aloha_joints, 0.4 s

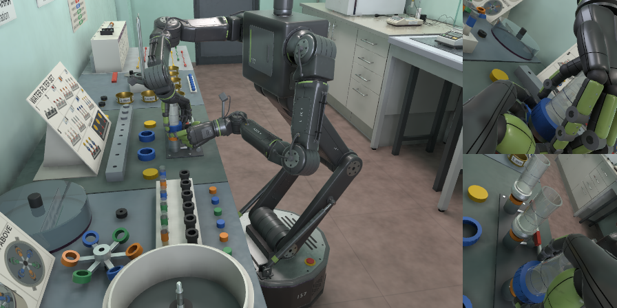R joints 93 2 -107 74 113 -108 -154, 410 -38 888, 0 -1 -100, -71 -70 1, 66, tips 15 6 124, 21 88 125, 4 87 125, -12 87 121, -28 89 109. L joints 18 24 -76 117 -52 -68 161, 407 -36 859, 62 -75 -22, -77 -64 0, 29, tips 15 -18 124, 15 -78 125, 6 -45 62, -10 -43 56, -22 -42 51. Torso joints 392. Base. Camera 747 1131 1409, -38 -80 -47, -90 43 1
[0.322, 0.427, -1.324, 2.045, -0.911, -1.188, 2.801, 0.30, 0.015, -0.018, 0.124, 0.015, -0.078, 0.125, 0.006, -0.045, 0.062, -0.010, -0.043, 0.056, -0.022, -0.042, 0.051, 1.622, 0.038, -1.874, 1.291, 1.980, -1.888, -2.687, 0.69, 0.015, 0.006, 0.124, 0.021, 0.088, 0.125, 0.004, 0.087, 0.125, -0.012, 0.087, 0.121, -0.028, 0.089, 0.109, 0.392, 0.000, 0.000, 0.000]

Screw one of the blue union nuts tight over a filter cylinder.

[0.322, 0.427, -1.323, 2.046, -0.910, -1.188, 2.801, 0.14, 0.017, -0.036, 0.121, 0.017, -0.060, 0.122, 0.006, -0.045, 0.063, -0.011, -0.043, 0.056, -0.022, -0.042, 0.051, 1.626, 0.042, -1.870, 1.301, 1.980, -1.884, -2.682, 0.53, 0.015, 0.014, 0.124, 0.021, 0.079, 0.125, 0.004, 0.078, 0.125, -0.012, 0.079, 0.121, -0.028, 0.080, 0.109, 0.392, 0.000, 0.000, 0.000]
